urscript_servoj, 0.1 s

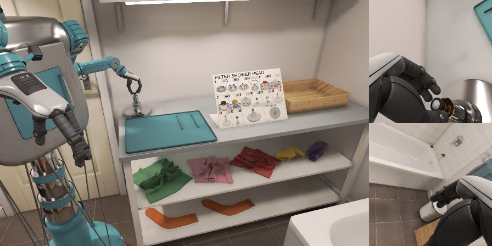R joints 66 32 -34 107 43 -109 39, 524 -216 1229, 0 0 -100, 100 0 0, 96, tips 15 -12 123, 21 106 124, 4 106 125. L joints -51 8 77 100 56 -53 -4, -56 665 941, 0 0 -100, -42 -91 0, 26, tips 15 -26 124, 24 -67 125, 6 -67 125. Torso joints 431. Base. Camera 898 -427 1465, -43 77 -47, 88 48 -3
servoj([1.1590, 0.5614, -0.5859, 1.8592, 0.7493, -1.8972, 0.6875]) # right
rq_move(0) # right
set_thumb([0.015, -0.012, 0.123]) # right
set_index([0.021, 0.106, 0.124]) # right
set_middle([0.004, 0.106, 0.125]) # right
servoj([-0.8869, 0.1368, 1.3494, 1.7458, 0.9741, -0.9324, -0.0702]) # left
rq_move(187) # left
set_thumb([0.015, -0.026, 0.124]) # left
set_index([0.024, -0.067, 0.125]) # left
set_middle([0.006, -0.067, 0.125]) # left
set_torso([0.431])
set_base([0.000, 0.000, 0.0000])

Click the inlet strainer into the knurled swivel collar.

servoj([-0.9009, 0.1315, 1.3611, 1.7675, 0.9831, -0.9461, -0.0615]) # left
rq_move(182) # left
set_thumb([0.015, -0.024, 0.124]) # left
set_index([0.024, -0.069, 0.125]) # left
set_middle([0.006, -0.070, 0.125]) # left
set_base([0.000, 0.000, 0.0001])
